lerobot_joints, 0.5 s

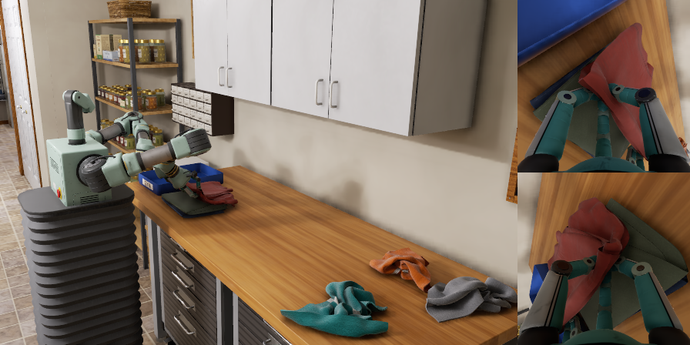R joints 111 24 -116 135 -160 99 89, 490 -86 83, 68 0 -73, -73 0 -68, 3, tips 0 -13 145, 6 5 142, -5 6 142. L joints 105 27 -109 135 -164 107 80, 491 94 83, 68 0 -73, 73 0 68, 3, tips 0 13 145, 3 -6 141, -7 -5 142. Torso joints 391. Base. Camera -395 -1935 765, 53 80 -28, 84 -55 1
{"right_j1.pos": 110.5, "right_j2.pos": 23.5, "right_j3.pos": -115.5, "right_j4.pos": 135.2, "right_j5.pos": -160.1, "right_j6.pos": 99.2, "right_j7.pos": 88.8, "right_grip.pos": 2, "right_thumb_x.pos": 0.0, "right_thumb_y.pos": -13.3, "right_thumb_z.pos": 145.3, "right_index_x.pos": 5.6, "right_index_y.pos": 5.3, "right_index_z.pos": 142.2, "right_middle_x.pos": -4.5, "right_middle_y.pos": 6.2, "right_middle_z.pos": 141.7, "left_j1.pos": 104.6, "left_j2.pos": 26.9, "left_j3.pos": -108.6, "left_j4.pos": 135.4, "left_j5.pos": -164.0, "left_j6.pos": 106.6, "left_j7.pos": 79.9, "left_grip.pos": 2, "left_thumb_x.pos": 0.0, "left_thumb_y.pos": 12.8, "left_thumb_z.pos": 145.0, "left_index_x.pos": 3.2, "left_index_y.pos": -6.0, "left_index_z.pos": 141.3, "left_middle_x.pos": -7.0, "left_middle_y.pos": -5.0, "left_middle_z.pos": 142.3, "t1.pos": 391.3, "forward.pos": 0.0, "left.pos": 0.0, "turn_left.pos": 0.0}

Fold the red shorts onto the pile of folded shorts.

{"right_j1.pos": 110.3, "right_j2.pos": 23.1, "right_j3.pos": -116.0, "right_j4.pos": 136.7, "right_j5.pos": -161.1, "right_j6.pos": 100.4, "right_j7.pos": 89.9, "right_grip.pos": 5, "right_thumb_x.pos": 0.0, "right_thumb_y.pos": 7.7, "right_thumb_z.pos": 133.0, "right_index_x.pos": -12.4, "right_index_y.pos": -7.1, "right_index_z.pos": 127.6, "right_middle_x.pos": 12.2, "right_middle_y.pos": -6.8, "right_middle_z.pos": 128.1, "left_j1.pos": 105.4, "left_j2.pos": 25.9, "left_j3.pos": -110.4, "left_j4.pos": 137.1, "left_j5.pos": -164.6, "left_j6.pos": 106.9, "left_j7.pos": 82.6, "left_grip.pos": 5, "left_thumb_x.pos": 0.0, "left_thumb_y.pos": -7.2, "left_thumb_z.pos": 132.9, "left_index_x.pos": -12.7, "left_index_y.pos": 6.9, "left_index_z.pos": 128.1, "left_middle_x.pos": 12.1, "left_middle_y.pos": 7.1, "left_middle_z.pos": 128.1, "t1.pos": 391.2, "forward.pos": 0.0, "left.pos": -0.2, "turn_left.pos": 0.0}
